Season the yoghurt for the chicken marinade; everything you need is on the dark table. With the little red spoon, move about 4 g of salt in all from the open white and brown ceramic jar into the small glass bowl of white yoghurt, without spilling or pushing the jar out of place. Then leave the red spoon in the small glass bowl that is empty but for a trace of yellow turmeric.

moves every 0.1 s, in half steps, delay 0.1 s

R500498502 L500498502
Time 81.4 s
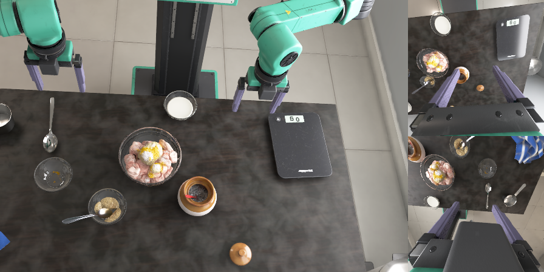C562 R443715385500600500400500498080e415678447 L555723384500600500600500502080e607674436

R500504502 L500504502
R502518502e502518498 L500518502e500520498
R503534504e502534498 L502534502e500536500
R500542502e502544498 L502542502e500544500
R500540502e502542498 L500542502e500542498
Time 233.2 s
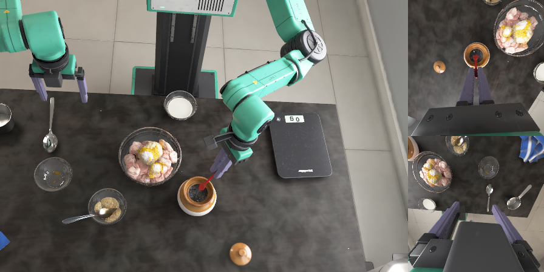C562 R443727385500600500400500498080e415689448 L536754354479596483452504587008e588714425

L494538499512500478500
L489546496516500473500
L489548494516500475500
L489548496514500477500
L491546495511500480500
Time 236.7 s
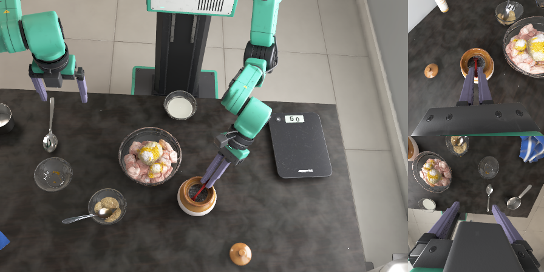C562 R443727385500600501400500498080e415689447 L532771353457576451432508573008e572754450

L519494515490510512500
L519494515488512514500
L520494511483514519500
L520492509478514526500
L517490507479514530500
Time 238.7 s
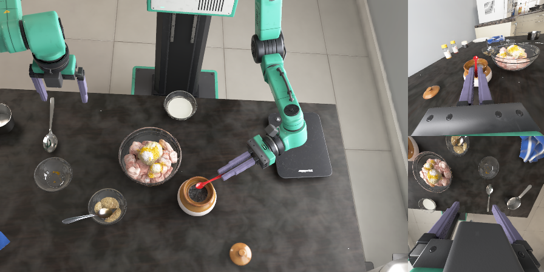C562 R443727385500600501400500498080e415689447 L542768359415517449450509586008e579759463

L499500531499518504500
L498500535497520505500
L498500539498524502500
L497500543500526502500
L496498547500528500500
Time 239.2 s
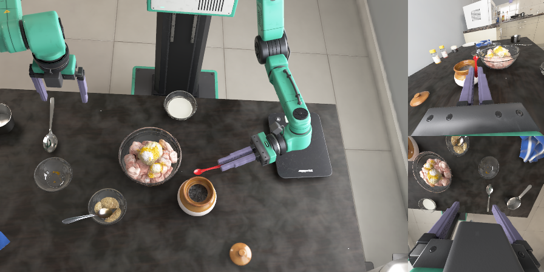C562 R443727385500600501400500498080e415689447 L541768367408513464465509593008e582758461

L494498550500530500500
L492502548500530500500
L490502548500530500500
L492502548500530500500
L490504548500530500500
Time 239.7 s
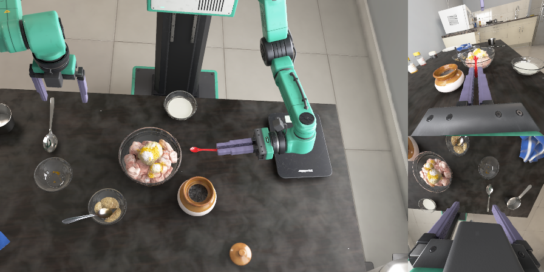C562 R443727385500600500400500498080e415689447 L539769379401513490491509599008e585756459

L490506546500530498500e511488482
L488510547500530498500e517486483
L488512547500530498500e520484485
L488512547499528496500e518484485
L488512547497528494500e514486487
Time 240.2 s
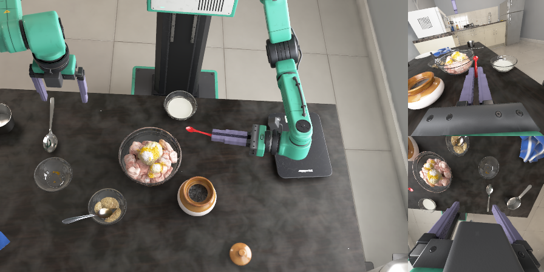C562 R443727385500600501400500498080e415689447 L536771392403514517519509598008e588753455

L486514547497528494500e512486486
L486514547497528494500e512488488
L486510549496524488500e518490499
L486508549493520481500e528490509
L489504544488512476500e538486518
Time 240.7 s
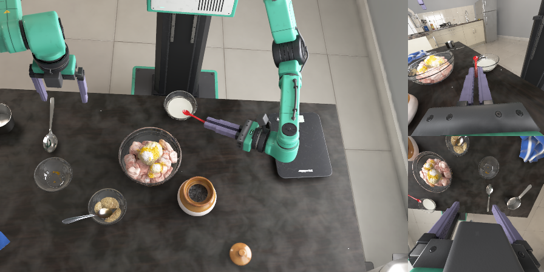C562 R443727385500600501400500498080e415689447 L532775404411521540543509590008e593750453

L494502536485504472500e539488524
L498496523483500470500
L498492512483500468500
L497490505483500468500
L496490503483500468500
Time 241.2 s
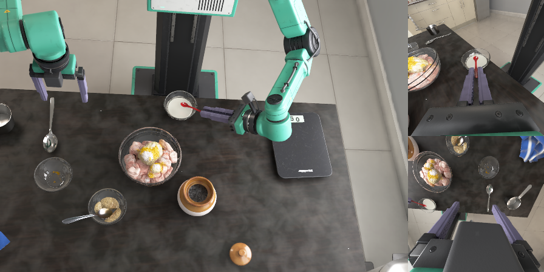C562 R443727385500600501400500498080e415689447 L530775412423550540550509586008e602747458

L496488503483500468500
L495486505483500468500
L493486507483500468500
L491484508483500468500
L489484508483500468500
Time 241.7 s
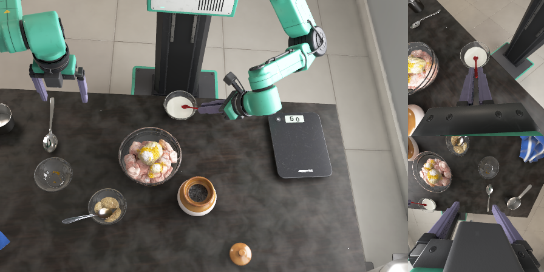C562 R443727385500600501400500498080e415689447 L529773412442576529552508585008e604743456

L487484508485500468500
L487482508483500468500e485484460
L487482508483500468500e486474456
L486484511483500468500e482470450
L486486511483500470500e476468451
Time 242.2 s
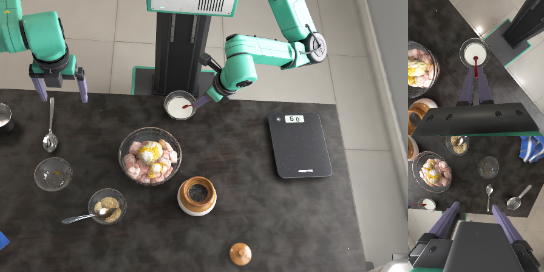C562 R443727385500600501400500498080e415689447 L525768414468594515554505584008e601739446

L489490508486500476500e477474459
L493492507491500483500e481478469
L497496505496500490500
hold
hold
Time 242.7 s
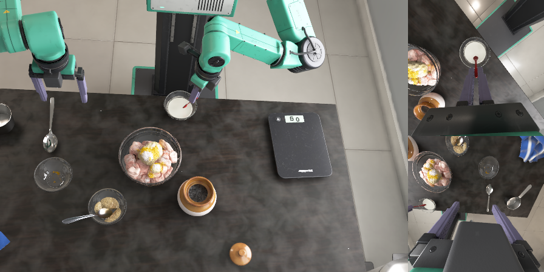C562 R443727385500600501400500498080e415689447 L522766416487599504555504583008e596733437

hold
L504490501503500508500
L508480499507500515500e526484508
L512470490512500522500e540474511
L514464477515496530500e537478516
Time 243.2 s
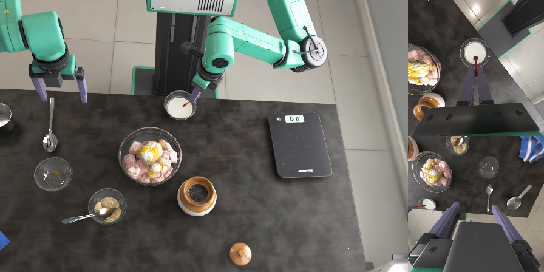C562 R443727385500600501400500498080e415689447 L523764415482598507555504583008e598732438

L515466459516494534500
L519472444515490532500
L520474438513484528500
L518478436511480527500
L518480436508476525500
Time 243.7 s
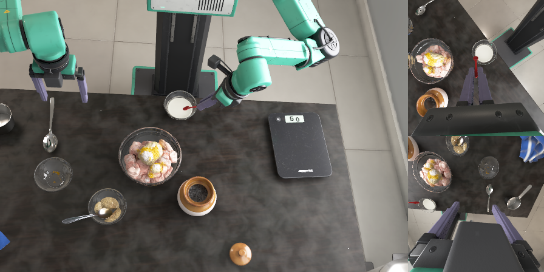C562 R443727385500600500400500498080e415689447 L527756403455588517547506588008e605728441

L518484436506472521500
L515492433503470518500
L514502427502468514500
L512504425500466512500e485514494
L509504423500464510500
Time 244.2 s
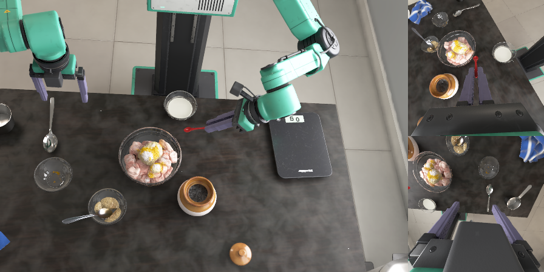C562 R443727385500600500400500498080e415689447 L531753384436576508521507597008e605729442

L505504424499462506500
L505502422499462504500
L503500422498462502500
L501500423498464500500
L499508433498468498500
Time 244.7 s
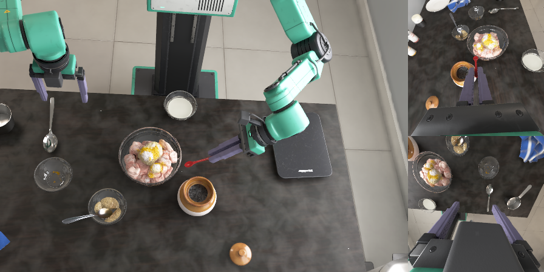C562 R443727385500600500400500498080e415689447 L533754363432572487487507599008e600731438

L497520448498474498500
L497526468498482498500
L500524486
L500520498
L500514502500498500500
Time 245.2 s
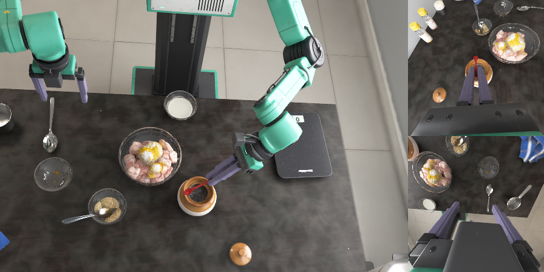C562 R443727385500600500400500498080e415689447 L532760350436572473468507595008e595732436

L501512504
L503510504
L503510504498500500500
L505508503499500496500
L511488506506500485500
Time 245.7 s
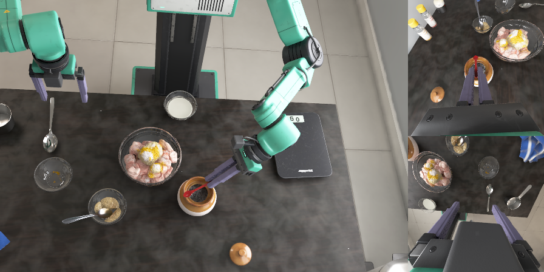C562 R443727385500600500400500498080e415689447 L533763351436572472468508594008e595733437

L517466507510500474500
L513462508511500470500
L509472507513500469500
L507480505513500469500
L507484503511500468500
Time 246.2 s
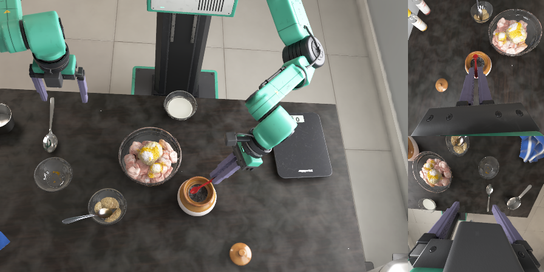C562 R443727385500600501400500498080e415689447 L536757352453586479469507595008e592726431

L505484503511500470500
L505486503511500470500e463452472
L503488504510500476500
L503490504507498483500
L501494504503500491500
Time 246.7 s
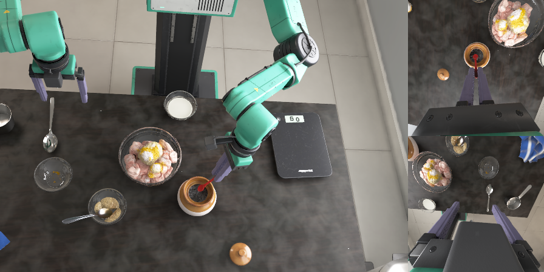C562 R443727385500600500400500498080e415689447 L536754352480597489471505596008e581714423

L502498502499500496500
hold
hold
L501498504
hold
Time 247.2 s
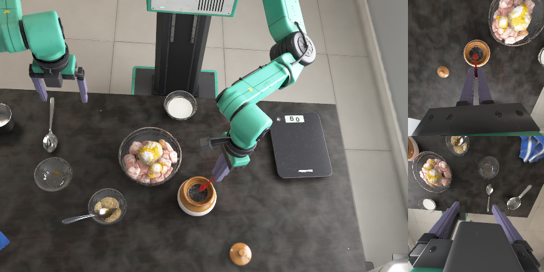C562 R443727385500600501400500498080e415689447 L537754352483598489471505595008e581714422

L500502502
L498520500503500493500
L494538501508502485500
L490546500509502478500
L489548498507500479500
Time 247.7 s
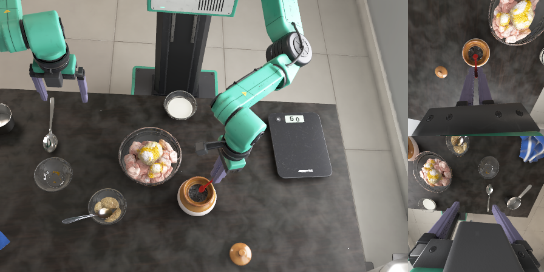C562 R443726385500600500400500498080e415689447 L536758352488599493472504596008e577714422

L489548498505500481500
L489548498505500483500
L492538499
L496526499496500501500
L498518500492500513500
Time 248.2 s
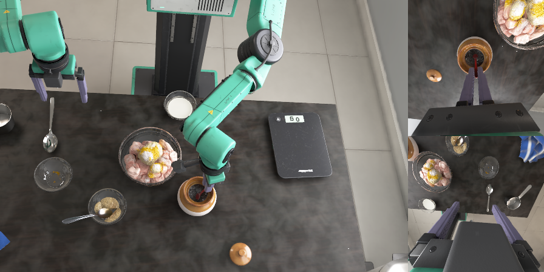C562 R443727385500600500400500498080e415689447 L532771351504600499472502596008e559712421

L501510504492500524500
L501508504491500528500
L498508502491500528500e561528512
L494506499491500522500
L492504499494500515500
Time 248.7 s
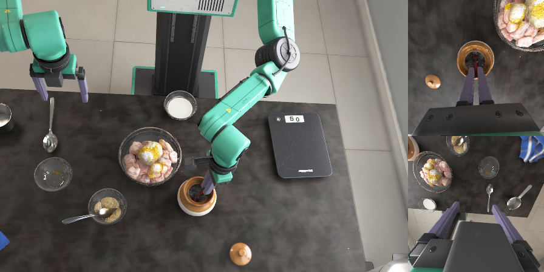C562 R443726385500600500400500498080e415689447 L532774350485599491471505596008e574720423

L492502499496500511500
L496502501496500511500
L502500502494500513500
L505496503493500517500
L505496503493500519500
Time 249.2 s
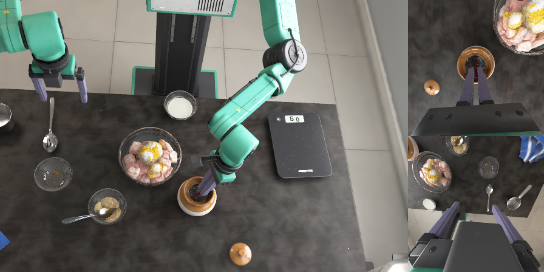C562 R443727385500600501400500498080e415689447 L530775350474596486471506595008e580724425

L505496503493500519500
L503498504493500517500
L500498502494500515500
L500496502494500515500
L500496502493500517500
